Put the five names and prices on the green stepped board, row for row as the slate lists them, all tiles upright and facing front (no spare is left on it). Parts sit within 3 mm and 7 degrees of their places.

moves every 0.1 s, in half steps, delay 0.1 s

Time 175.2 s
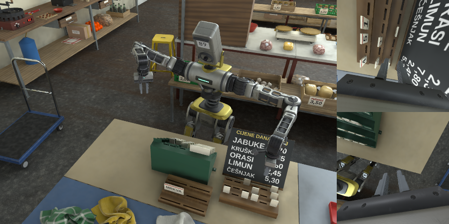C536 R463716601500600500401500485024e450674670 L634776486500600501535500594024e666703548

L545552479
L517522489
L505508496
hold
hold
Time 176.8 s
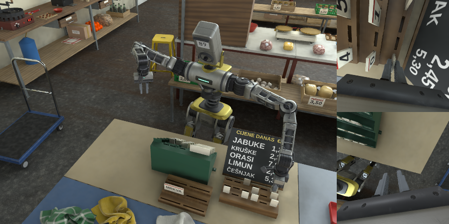C536 R463716601500600500401500485024e450674670 L643795482500600500535500594005e661706543

L500500500
hold
L500496500
L500490500
L500480500
L499456502
L494432503
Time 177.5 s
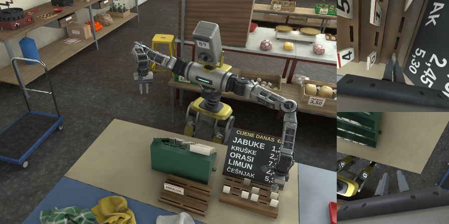C536 R463716601500600500401500485024e450674670 L643793482500600500535500594005e662705544

L474416511
L448410520
L419406532
L398406542
L389406547
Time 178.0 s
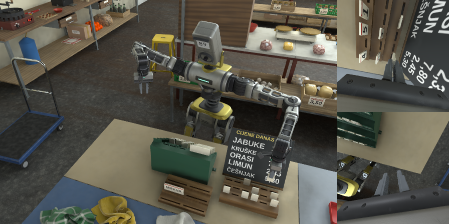C536 R463716601500600500401500485024e450674670 L633770486500600499535501594005e667703549

L383408548
Re500500500 L381414547e465472463
L381426547e455464457
L383450548e449468456
L385476549e441474454
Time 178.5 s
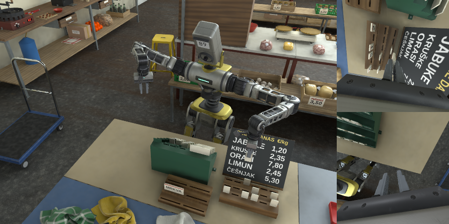C536 R463716601500600500401500485024e450674670 L598745500500600499535501594005e657696539

L385490549e435476456
L384498547e423474456
L384500547e417476460
L384500547e408476464
L383500548e401478469
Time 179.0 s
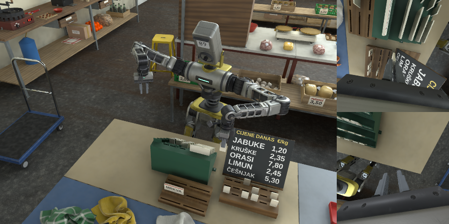C536 R463716601500600500401500485024e450674670 L570743512500600500535500594005e640690530

L386500548e397482476
L386500548e393488483
L386500548e388488492
L384500547e385490502
L387500546e385496511
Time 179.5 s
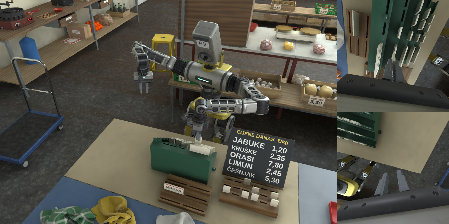C536 R463716601500600500401500485024e450674670 L539743526500600500535500594005e611685524

L394500545e395498518
L407500538e408498523
L437500525
L467502514
L488508505
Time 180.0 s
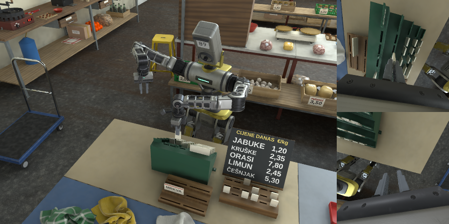C536 R463716601500600500401500485024e450674670 L512743537500600500535500594005e583685529

L497516501
L501534498
L501548498
L500542500
L500526500
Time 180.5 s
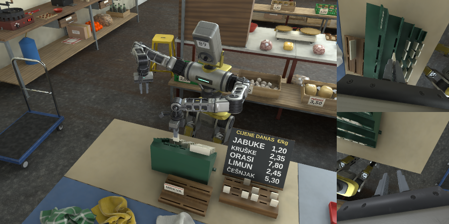C536 R463716601500600500401500485024e450674670 L511750537500600500535500594005e583689529

L502512501
hold
hold
hold
L500512500
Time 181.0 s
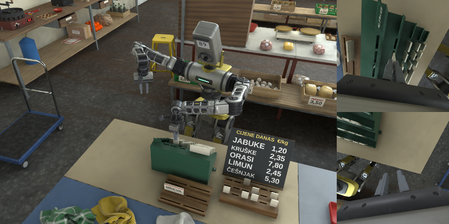C536 R463716601500600500401500485024e450674670 L511754537500600500535500594005e583690528

L500524500
L500526500
L500520500
L500518500e497502501
L500518500
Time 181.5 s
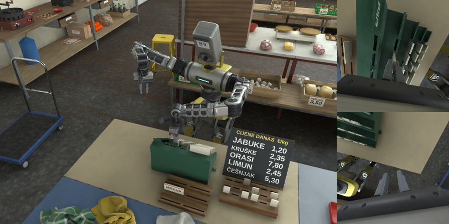C536 R463716601500600500401500485024e450674670 L511760537500600500535500594005e582693528

L500514500
L500510500
hold
hold
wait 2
L500502500500500500519
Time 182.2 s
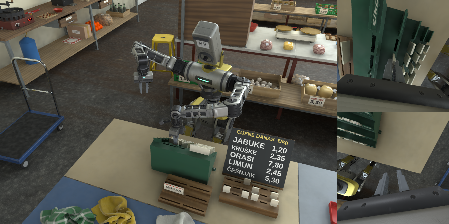C536 R463716601500600500401500485024e450674670 L511762537500600500535500594005e582694528

hold
hold
hold
L500496500
L500490500
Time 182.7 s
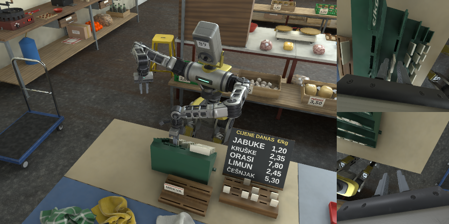C536 R463716601500600500401500485024e450674670 L511762537500600500535500594024e582694528

L500472500
L500450500
L505432496
L512426491
L530436478e534464496
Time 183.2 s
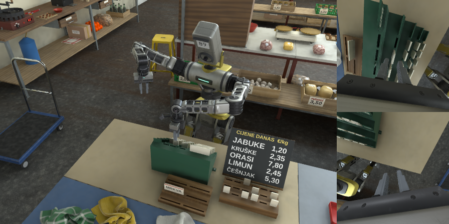C536 R463716601500600500401500485024e450674670 L512750537500600500535500594024e583689528

L559458457
L584478441
L596492431
L601498427e597504489
L602502425e595504497
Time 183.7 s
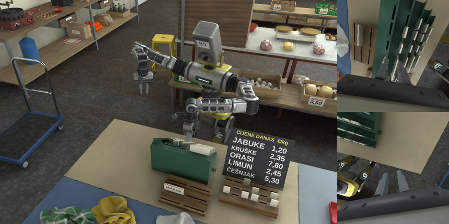C536 R463716601500600500401500485024e450674670 L534742520500600500535500594024e607685524

L601500427e592510502
L602500428e583512506
L601502427e578514510
L602506425e570516513
L601522427e564516516
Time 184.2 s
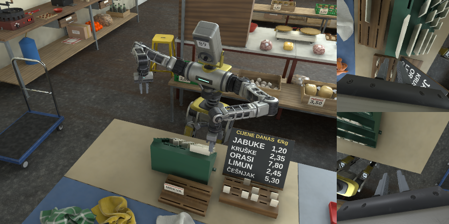C536 R463716601500600500401500485024e450674670 L559742502499600500535500594024e626688525

L602544428
L602564425
L602582425
L601590427
L601592427
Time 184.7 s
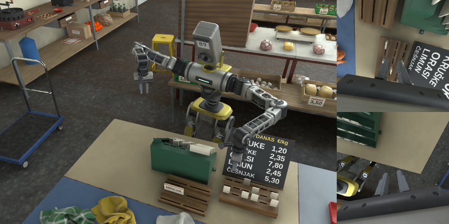C536 R463716601500600500401500485024e450674670 L590760480500600501535500594024e642698530

L597588430e499528497
L590582435e486524492
L568562450
L539538469
L515516485
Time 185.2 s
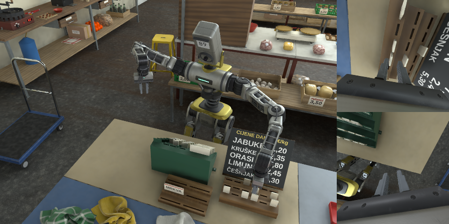C536 R463716601500600500401500485024e450674670 L611779465500600501535500594024e639705528

L503504495
hold
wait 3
L497502501
hold
hold
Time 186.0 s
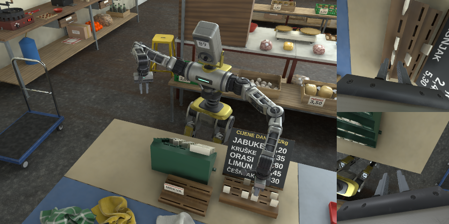C536 R463716601500600500401500485024e450674670 L611780464500600500535500594024e639705528

hold
L500518500
L501536498
L501540498
L500534500
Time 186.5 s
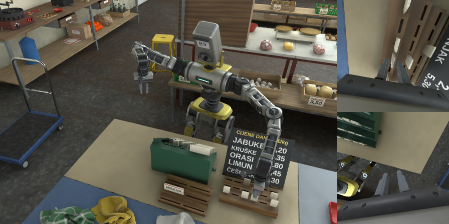C536 R463716601500600500401500485024e450674670 L611785464500600500535500594024e638707528

L500524500
L500512500500500500476
hold
L500500500
hold
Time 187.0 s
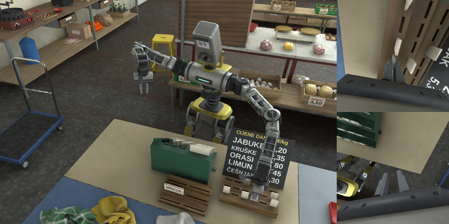C536 R463716601500600500401500485024e450674670 L611789464500600500535500594005e636710527

hold
L500498500
L500496500
L500490500
L500480500
L500456500
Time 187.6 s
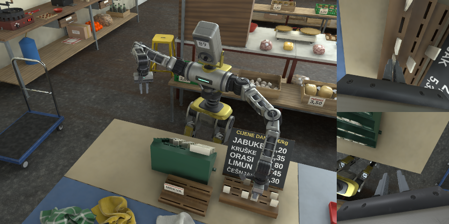C536 R463716601500600500401500485024e450674670 L611788464500600500535500594005e636709528

L500432500
L499416502
Re500500500 L495408504e517460507
L478406515
L456406531
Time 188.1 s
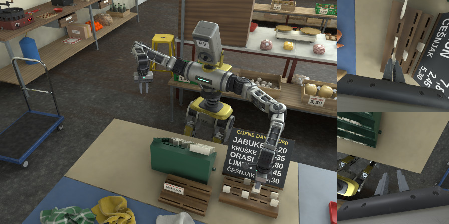C536 R463716601500600500401500485024e450674670 L610767465500600500535500594005e641702529

L429406548
L410406561
L400406567e485462499
L399412570e473458495
L398432572
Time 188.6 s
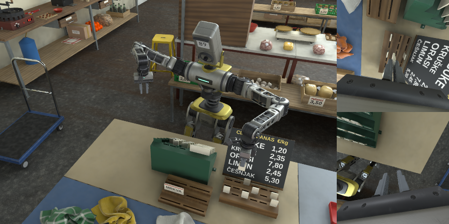C536 R463716601500600500401500485024e450674670 L589741480500600499535501594005e641692530

L399454570
L398478568
L398492568
L399500570e439482487
L399502570e432478491
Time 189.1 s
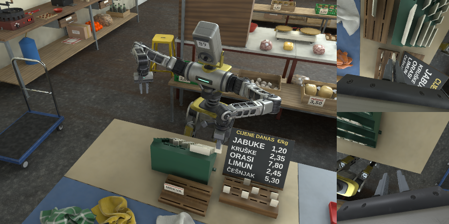C536 R463716601500600500401500485024e450674670 L558733501500600500535500594005e625685526

L399500570
L399500569
L399500569
L399500569e410488506
L399500569e408486514
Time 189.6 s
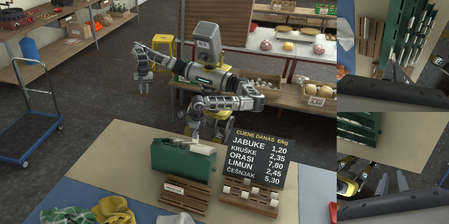C536 R463716601500600500401500485024e450674670 L533733518500600500535500594005e608682525

L399500569e404490521
L400500567e403496527
L406502565e407498534
L423512554
L445526539
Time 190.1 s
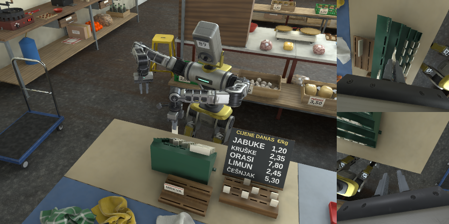C536 R463716601500600500401500485024e450674670 L507733537501600500535500594005e581680532

L469548520
L489568508
L500576500
L501568498e497530494
L500546500e496514498
